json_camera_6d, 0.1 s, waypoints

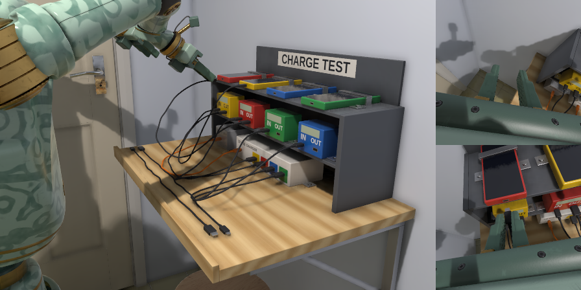R -25 -192 1105, 69 51 52, 45 27 -85, 11. L -206 -285 1223, 53 43 73, 73 20 -65, 30. Base. Camera 372, -1 -95 -30
{"right": {"position": [-0.025, -0.192, 1.105], "rotation": [0.570, -0.820, 0.041, 0.447, 0.268, -0.853], "gripper": 0.011}, "left": {"position": [-0.206, -0.285, 1.223], "rotation": [0.429, -0.880, 0.204, 0.729, 0.205, -0.653], "gripper": 0.030}, "base": [0.000, 0.000, 0.000]}

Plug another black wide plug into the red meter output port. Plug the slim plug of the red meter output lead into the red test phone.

{"right": {"position": [-0.019, -0.194, 1.107], "rotation": [0.571, -0.820, 0.041, 0.443, 0.265, -0.856], "gripper": 0.000}, "left": {"position": [-0.207, -0.286, 1.224], "rotation": [0.432, -0.879, 0.201, 0.726, 0.207, -0.656], "gripper": 0.030}, "base": [0.000, 0.000, 0.000]}
